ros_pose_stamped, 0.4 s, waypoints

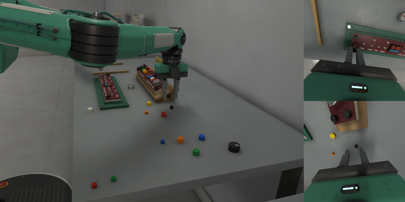R 680 -216 855, 0 0 -100, 100 -1 0, 31. L 465 197 877, 0 -1 -100, 0 -100 1, 12. Base. Camera 374 -1029 1179, 26 89 -37, 96 -28 0
right_pose: {position: {x: 0.6797, y: -0.2158, z: 0.8546}, orientation: {x: -0.710, y: -0.705, z: 0.001, w: 0.002}}
right_gripper: {position: 0.0312}
left_pose: {position: {x: 0.4649, y: 0.1970, z: 0.8772}, orientation: {x: 1.000, y: 0.000, z: 0.001, w: 0.003}}
left_gripper: {position: 0.0119}
base: {forward: 0.0000, left: 0.0000, turn_left: 0.000}

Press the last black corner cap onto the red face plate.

right_pose: {position: {x: 0.6874, y: -0.2185, z: 0.8374}, orientation: {x: -0.709, y: -0.705, z: -0.001, w: -0.001}}
left_pose: {position: {x: 0.4646, y: 0.1970, z: 0.8770}, orientation: {x: 1.000, y: 0.000, z: 0.000, w: 0.003}}
left_gripper: {position: 0.0000}
